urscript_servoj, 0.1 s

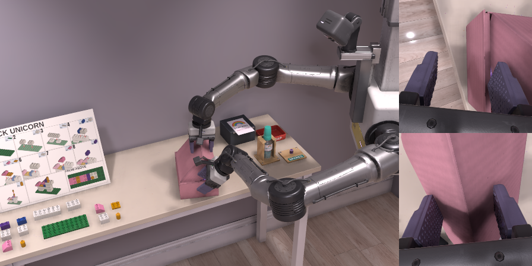R joints 96 9 -101 60 98 -82 -50, 652 -28 162, 5 1 -100, 98 19 5, 61. L joints 83 33 -97 98 43 -60 86, 639 104 102, 66 -14 -74, 2 -98 20, 60. Torso joints 312. Base. Camera 506 1574 1281, 8 -83 -55, -100 -7 -4
servoj([1.6700, 0.1496, -1.7575, 1.0461, 1.7141, -1.4344, -0.8807]) # right
rq_move(91) # right
servoj([1.4495, 0.5696, -1.6856, 1.7141, 0.7565, -1.0419, 1.5022]) # left
rq_move(91) # left
set_torso([0.312])
set_base([0.000, 0.000, 0.0000])

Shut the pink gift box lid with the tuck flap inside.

servoj([1.6690, 0.1502, -1.7581, 1.0468, 1.7125, -1.4317, -0.8802]) # right
rq_move(92) # right
servoj([1.4456, 0.5657, -1.6859, 1.7020, 0.7552, -1.0353, 1.4979]) # left
set_base([0.000, 0.000, -0.0003])
